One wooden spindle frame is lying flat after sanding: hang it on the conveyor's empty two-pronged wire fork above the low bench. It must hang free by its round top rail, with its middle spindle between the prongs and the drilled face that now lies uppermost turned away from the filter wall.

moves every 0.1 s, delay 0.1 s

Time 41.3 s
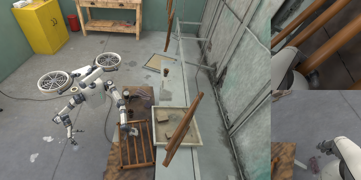C545 R377804405580560490468529410096t515488623i521606624m504606625r487607622l472604602e305816460 L494865439493599513400493501008t507493623i519470597m505469571r492472570l482472575e460805500

Li500500495m500498498r499498496l502499498
Li500500495r499498496l502499498
Li500500495m500499500r499497496l502499498
Li500500495r499497496l502499498
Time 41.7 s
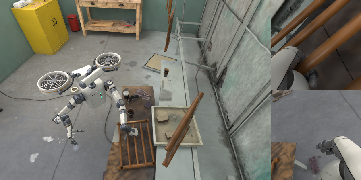C545 R377804405580560490468529410096t515488623i521606624m504606625r487607622l472604602e305816460 L494865439493599513400493501009t507493623i519470589m505467568r491469566l482471572e460805500

Li500500494m500499499r500497496l502499498
Li500500494r500497495l502499498
Li501499495m500496497r499497496l501497497
Li500499495m500496498r499498495l501501492
Li500499494m500495499r498498495l501502490
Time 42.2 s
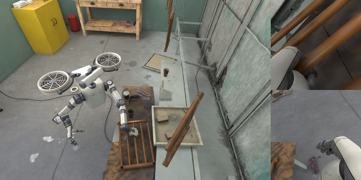C545 R377804405580560490468529410096t515488623i521606624m504606625r487607622l472604602e305816460 L494865439493599513400493501011t507493623i519469583m505465566r491466563l481469569e460805500

Li499500493m500494500r499498495l501502491
Li499500493m500494501r499497496l501501491
Li499500493m500493502r499496498l501500491
Li500499493r499495500l502499492
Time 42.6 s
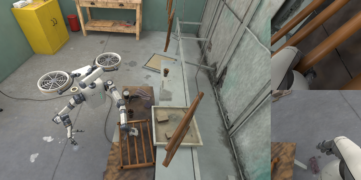C545 R377804405580560490468529410096t515488623i521606624m504606625r487607622l472604602e305816460 L494865439493599512400493501012t507493623i519468576m506463566r490466559l480470562e460805500

Li501499494m500493502r499494502l503498494
Li502499495r499494503l503497495
Li502498495m499494500r500493503l502497496
Li501498495m499495499l501497496
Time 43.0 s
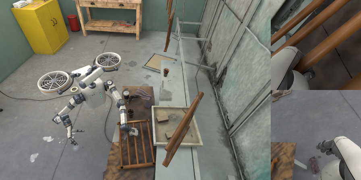C545 R377804405580560490468529410096t515488623i521606624m504606625r487607622l472604602e305816460 L494865439493599512400493501015t507493623i520465571m506462567r490465561l481467560e460805500

Lm499496498l500498496
Lm499496497r499495499l499499495
Li500501498m500497496r498496497l499499494
L499496500m500497496r498497496l499500493
L498492501501501500500t500499500m501497496r498498495l500500492
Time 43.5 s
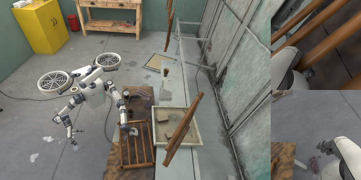C545 R377804405580560490468529410096t515488623i521606624m504606625r487607622l472604602e305816460 L494865439493599512400493501016t507493623i521462568m505462565r490464560l479466558e460805500

L496485501501502500500r499497495l501499492
L492479501501503500500i500500497m501496498l502498494
L486475502501505500500i501499497m500495500r500495500l502496496
L479475503500506500500m500494501r500494503l502495499
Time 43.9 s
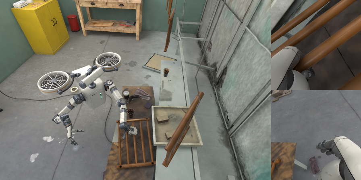C545 R377804405580560490468529410096t515488623i521606624m504606625r487607622l472604602e305816460 L490858439494599514400493505015t507491623i521461567m506462563r490464556l480466554e464803503

L476478503500507501500m499493502r500494503l501495501
L477484503500507501500m499493502r499494503l499495502
L482489502499505500500r498494503l498495502
L487494501499504500500m499495499l497496501
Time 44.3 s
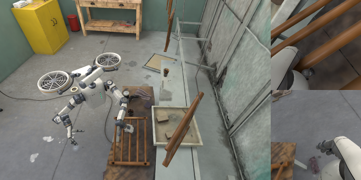C545 R377804405580560490468529410096t515488623i521606624m504606625r487607622l472604602e305816460 L481851441495599515401493514017t507491623i522460569m505460567r490462559l479462558e468803505

L493497500m500496497l498498498
Lm500498494r499496499l498499494
Lm501499492r499497497l500499493
Lm502499491r500497496l501498493
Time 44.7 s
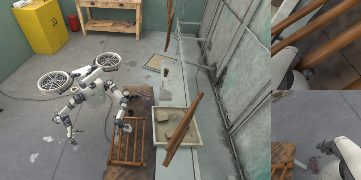C545 R377804405580560490468529410096t515488623i521606624m504606625r487607622l472604602e305816460 L479851441495599516402492516016t507492623i522460568m505461564r489462559l478463556e468803505

Lr500497496l502497493
Lm502497496r501497497l502497494
R500498500 L500495499m500495501r500496499l502496496
R500494500e500495500 L500492499m499494503r500495502l501496498e504492502
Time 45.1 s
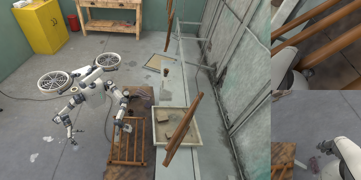C545 R377804405580560490468529410096t515488623i521606624m504606625r487607622l472604602e305816459 L479851441495599516402492516016t507491623i522460568m507462560r491463555l480464552e467803505

R500490500e500490501 L501487500m497494503r499495504l500496500e503486502
R500485500e500485501 L501482500m496494504r498495504l498495502e503483502
R500481500e500481500 L500479499m497493503r497495504l497495502e502482502
R500476500e500477499 L500472499497500500500e502478501
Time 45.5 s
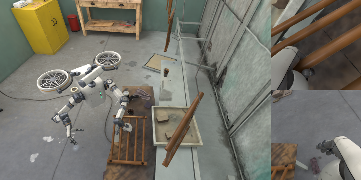C545 R377798405580560490468529410096t515488623i521606624m504606625r487607622l472604602e305809459 L479845441495599516402492516017t507492623i522460569m504460564r490462560l478462557e468796505

R500472500e499473498 L500468499e503474501
R500474501e499475499 L500471499497500499500e502475501
R500477500e500477500 L500477500499500499500t494499499m504500497r502502496l503501495e501478501
R500500500e500500502 L500500500500500500500m504500496r504502495e500498500
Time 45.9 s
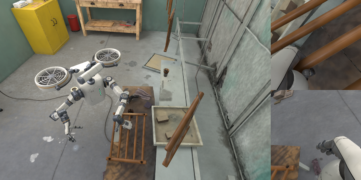C545 R377787405580560490468529410096t515488623i521606624m504606625r487607622l472604602e305798459 L479833441495599515402493516017t506491623i522460569m504460565r489462560l478462558e468786505

Re500510500 Lm504500495r504502495l504500495e501509500
Lm502497497r503500495l502498494
Lm500495499r500498498
Lm498494502r497496501l499497497
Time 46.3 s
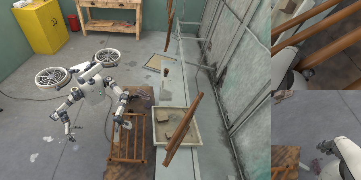C545 R377789405580560490468529410096t515488623i521606624m504606625r487607622l472604602e305801459 L479835441495599516402493516015t501491622i522461568m508462561r493464555l481464552e468788505

L500498500m496493503r495495503l497497500
L500495499m496493503r495495503l496496503
R500498500 L500493499497500500500m497493503r496494503l496496502
R500494500e500494500 L500490499m498493503r497494503l497495502e502494502
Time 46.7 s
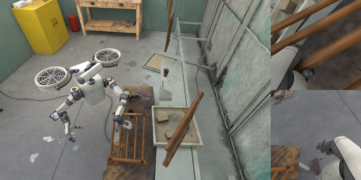C545 R377789405580560490468529410096t515488623i521606624m504606625r487607622l472604602e305800459 L479835441495599516402492516016t501491622i522460570m504460565r488462559l477462556e468787505

R500488500e500488501 L501486500r499495502l499496499e501488501
R500483501e500483501 L500481500m501494500r501496500l502498495e501482501
R500478501e500478500 L500476500m503496498r503498498e501478500
R499473500e499474498 L500471499e501475500
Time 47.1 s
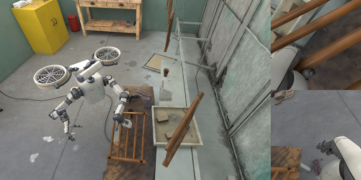C545 R377782405580560490468529410096t515488623i521606624m504606625r487607622l472604602e305793459 L479828441495599516402492516016t501491622i522460570m505460566r489461560l478462556e468781505

R499470500e499471497 L501468499e501474500
R500474500e500475498 L500472499e501476500
R500477500e500477499 L500474500e501477501
R500479500e500478500 L500476500e501478501
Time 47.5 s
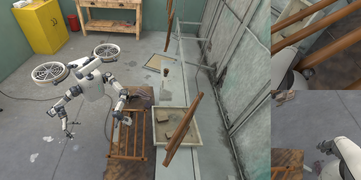C545 R377770405580560490468529410096t515488623i521606624m504606625r487607622l472604602e305782458 L479816441495599516402492516016t501491622i522460570m506460565r491462559l478462555e468770505

R500478501e500478500 L500476500e501477501
R500476500e500477500 L500475500e501476501
R500477500e500477500 L500475499e501477500
R500477500e500477500 L500474499e501477500
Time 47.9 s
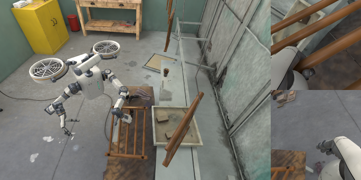C545 R377760405580560490468529410096t515488623i521606624m504606625r487607622l472604602e304772458 L479806441495599515402492516016t501491622i522460570m506460565r491462559l478462555e468760505

R500477500e500478500 L500475500e501477501
R500478501e500478500 L500475500e501477501
R500478501e500478500 L500476500e501477501
R499478500e500478500 L500476499e501477500
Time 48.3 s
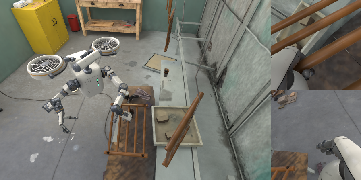C545 R377751405580560490468529410096t515488623i521606624m504606625r487607622l472604602e304762458 L479797441495599516402492516016t501491622i522460570m506460565r491462559l478462555e468750505

R499478500e500479500 L500476499e501478500
R500482500e500482501 L500479500e501480501
R500487500e501486502 L500485500e501484501
R500493500 L500491500
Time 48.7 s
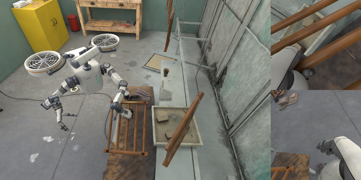C545 R377743405580560490468529410096t515488623i521606624m504606625r487607622l472604602e305754459 L479789441495599515402492516016t501491622i522460570m506460565r491462559l478462555e468741505

hold
hold
hold
hold
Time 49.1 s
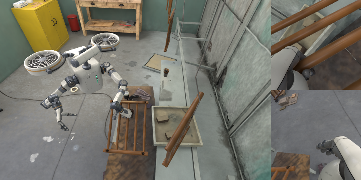C545 R377742405580560490468529410096t515488623i521606624m504606625r487607622l472604602e305754459 L479788441495599515402492516016t501491622i522460570m506460565r491462559l478462555e468741505

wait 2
Le497511501
Le493519500
Le491520500
L501498500498500499500e491518499
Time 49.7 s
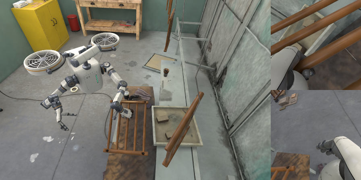C545 R377742405580560490468529410096t515488623i521606624m504606625r487607622l472604602e305754459 L479788441495599515402492516016t501491622i522460570m506460565r491462559l478462555e465747505

Le490517499
Le489516499
Le486516498
Le486514498
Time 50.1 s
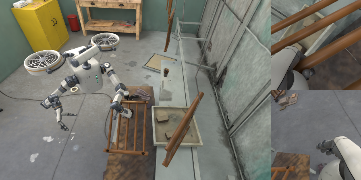C545 R377742405580560490468529410096t515488623i521606624m504606625r487607622l472604602e305754459 L479788441495599515402492516016t501491622i522460570m506460565r491462559l478462555e460754504

L500497500e487512498
L501494504496499499500e494512502
L501491509495499498500e503511507
L503487514495498497500e510509511
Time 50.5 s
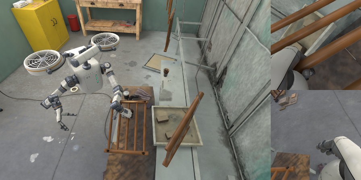C545 R377742405580560490468529410096t515488623i521606624m504606625r487607622l472604602e305754459 L479788442495599513401493515016t501491622i522459570m506460565r491462559l479462556e457759505

L500484513493499496500e496517508
L500485515494499496500e473527504
L502486519495498497500e467525502
L505483526493497496500t495501499m499501497r499501498l500499498e477522508
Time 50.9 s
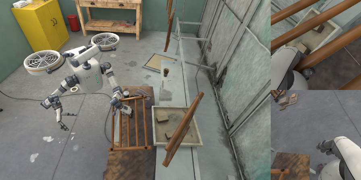C545 R377742405580560490468529410096t515488623i521606624m504606625r487607622l472604602e305754459 L480783447501600506401501512014t501487623i522458572m506459567r491462560l479463557e448768507

L507476533489496494500t494503499m498501495r498501497l500498496e485521513
L508472536487496493500m496500492r496500495l500498495e492520516
L508473535487497493500m496498492r496498495l500498495e500516518
L508475533487498493500m498497495e508513519
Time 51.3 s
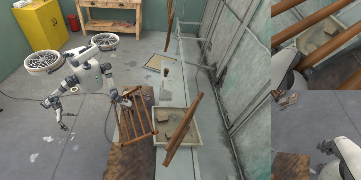C545 R377742405580560490468529410096t515488623i521606624m504606625r487607622l472604602e305754459 L484775459515598489401515498013t496487622i522457573m504462562r490465559l480466556e444778514

L508476530487498493500m500496498r498496498l500497497e512511520
L509477528487497492500m503494501r499495500l500496499
L509478527486497491500
L510478525485497490500
